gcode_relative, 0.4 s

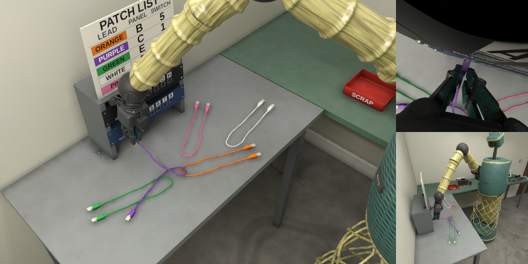R 880 -214 112, 18 -11 -98, -56 -83 -1, 13. Base. Camera 497 615 1029, 14 -68 -72, -98 -18 -2

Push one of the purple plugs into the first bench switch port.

G91 G1 X-4.3 Y3.2 Z-0.1 A-0.3 B-0.2 C0.0 S22.6
